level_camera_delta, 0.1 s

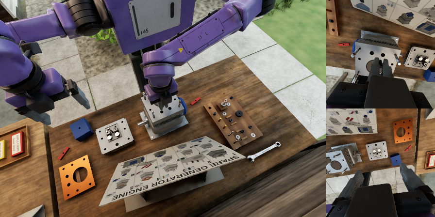R -269 363 186, 0 100 0, -91 0 -42, 94. L -22 517 284, 1 100 1, -91 1 -42, 10. Base. Camera 1539, -3 89 46, 100 4 0

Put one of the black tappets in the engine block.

R501500501 L496514490499500501498 B500500500
